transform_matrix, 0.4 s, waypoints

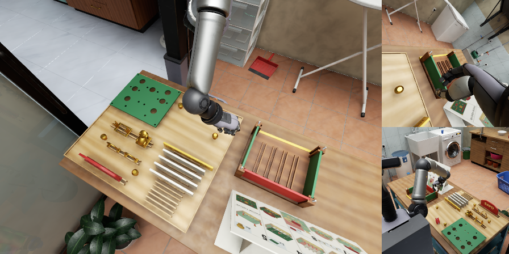R 329 -473 180, 0 1 -100, 91 42 0, 15, tips 12 25 105, 20 53 106, 5 53 106, -9 34 56. Base. Camera 384 -785 748, -25 41 -88, 88 48 -3
matrix: -0.421 0.907 0.000 0.329 0.907 0.421 0.009 -0.473 0.008 0.004 -1.000 0.180; gripper: 0.015; thumb: 0.012 0.025 0.105; index: 0.020 0.053 0.106; middle: 0.005 0.053 0.106; ring: -0.009 0.034 0.056
base: 0.000 0.000 0.000

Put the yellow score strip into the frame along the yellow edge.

matrix: -0.830 0.558 0.000 0.281 0.558 0.830 0.009 -0.518 0.005 0.007 -1.000 0.141; gripper: 0.016; ring: -0.009 0.033 0.055
